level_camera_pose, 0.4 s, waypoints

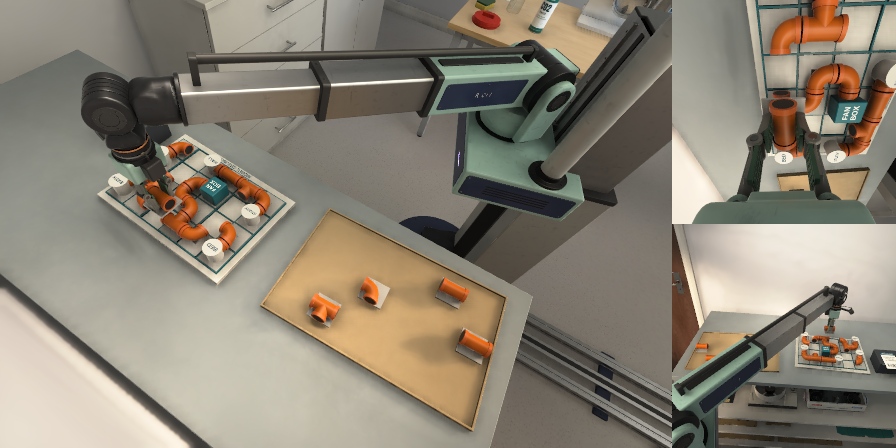R -312 591 440, 0 100 0, 55 0 84, 26. Base. Camera 711, 8 83 55, 100 -10 0
R422648360500600500555500584026 B500500500

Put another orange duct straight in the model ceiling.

R412654365500600500556500583018
